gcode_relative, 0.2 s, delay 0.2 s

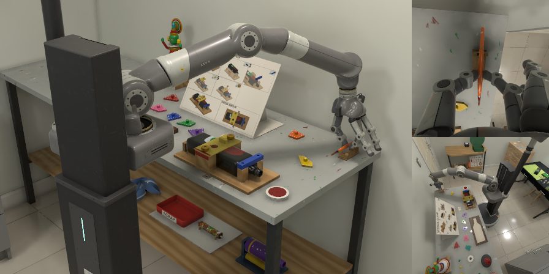R 700 -416 53, 0 -13 -99, -14 -98 13, 5, tips 0 -15 175, 30 98 175, 0 13 177, -30 108 170. Base. Camera -966 -1134 950, 69 57 -45, 63 -78 -1

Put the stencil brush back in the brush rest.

G91 G1 X-0.1 Y0.4 Z-5.0 A0.0 B0.0 C0.0 S0.0
